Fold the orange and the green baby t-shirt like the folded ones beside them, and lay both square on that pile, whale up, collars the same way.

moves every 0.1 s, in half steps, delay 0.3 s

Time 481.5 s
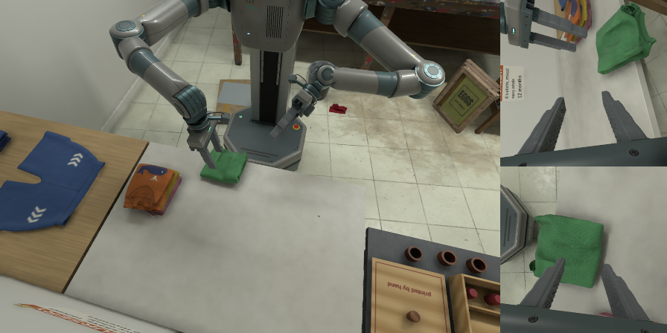C558 R467694380514599495475499403066e403623449 L516679390435544438513587548063e644654434

R487484525476496498507 L477506513500502503508
R487482530472494499500 L472510516500502503500
R487484532469494499507 L471512515500502503507
R489484536468494497500 L469512516500504500500
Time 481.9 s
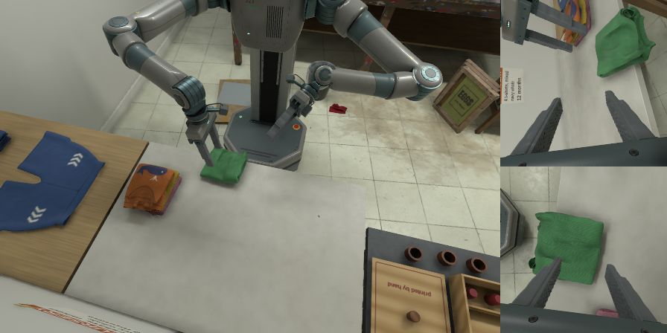C558 R465692383514598484476488404079e395621454 L513680392434544439513587548079e642656433

R492488536468494497508 L468514517500504500507
R497492535468494497500 L466516518501504502500
R499494536468494497506 L467516520501502502507
R504496535466494498500 L466516518500502503500e466554498
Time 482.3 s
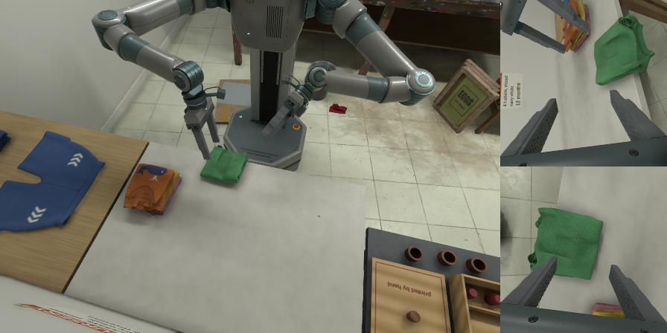C558 R463689389515593466480469407094e385621462 L508682394433543440513587548093e638660430

R506500538464494499507 L463516521500502503507e459576506
R513504543464494499500 L458518524e451598515
R515508546463494498507 L455516527500502503506e443610524
R516510548463492498500 L453518528498504501500e434620535
